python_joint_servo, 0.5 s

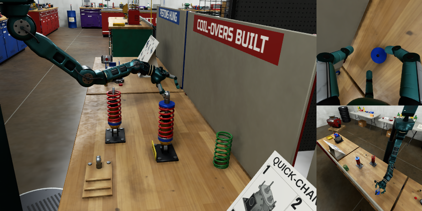R joints 12 40 63 -35 -33 -145, 743 -200 80, 50 -29 -82, -70 42 -58, 88, tips 0 -52 152, 45 26 152, -45 26 152. Torso joints 608. Base. Camera -209 -1233 566, 60 71 -38, 77 -64 3
arm.servo_j([0.203, 0.695, 1.102, -0.610, -0.582, -2.527])
arm.gripper.move(0.088)
arm.move_thumb(0.000, -0.052, 0.152)
arm.move_index(0.045, 0.026, 0.152)
arm.move_middle(-0.045, 0.026, 0.152)
torso.move(0.608)
base.move(0.000, 0.000, 0.000)

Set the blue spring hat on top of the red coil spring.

arm.servo_j([0.211, 0.704, 1.022, -0.659, -0.509, -2.467])
